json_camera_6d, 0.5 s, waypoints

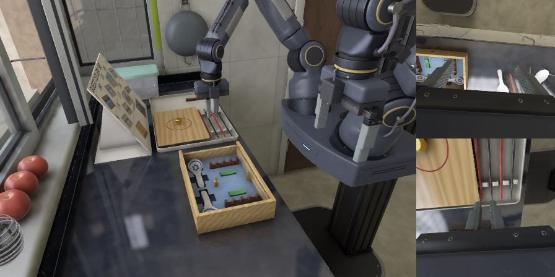R 15 -88 1012, 4 85 52, 97 -15 17, 14. L 242 -3 526, 4 85 52, 23 50 -83, 110. Base. Camera 557, -4 -85 -52
{"right": {"position": [0.015, -0.088, 1.012], "rotation": [-0.225, -0.498, 0.837, 0.974, -0.147, 0.174], "gripper": 0.014}, "left": {"position": [0.242, -0.003, 0.526], "rotation": [0.972, -0.155, 0.176, 0.230, 0.500, -0.835], "gripper": 0.110}, "base": [0.000, 0.000, 0.000]}

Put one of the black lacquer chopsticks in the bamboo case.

{"right": {"position": [0.043, -0.146, 1.153], "rotation": [-0.225, -0.501, 0.836, 0.974, -0.150, 0.172], "gripper": 0.014}, "left": {"position": [0.242, -0.004, 0.527], "rotation": [0.972, -0.153, 0.177, 0.230, 0.498, -0.836], "gripper": 0.110}, "base": [0.000, 0.000, 0.000]}
